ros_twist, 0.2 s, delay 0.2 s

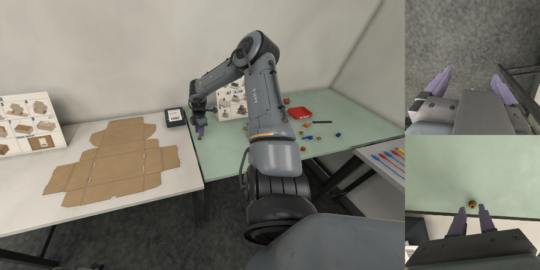R 252 -713 855, 0 0 -100, -57 82 0, 30. L 487 -49 775, 0 0 -100, 0 -100 0, 94. Base. Head -84 44. Camera 169 -82 1447, 8 -72 -69, -99 -10 0

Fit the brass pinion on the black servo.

right_twist: {linear: {x: 0.001, y: -0.001, z: -0.060}, angular: {x: 0.00, y: 0.00, z: 0.00}}
right_gripper: {position: 0.030}
left_twist: {linear: {x: 0.000, y: 0.000, z: 0.000}, angular: {x: 0.00, y: 0.00, z: 0.00}}
left_gripper: {position: 0.094}
cmd_vel: {linear: {x: 0.000, y: 0.000}, angular: {z: 0.00}}
head: {pan: 0.00, tilt: 0.00}
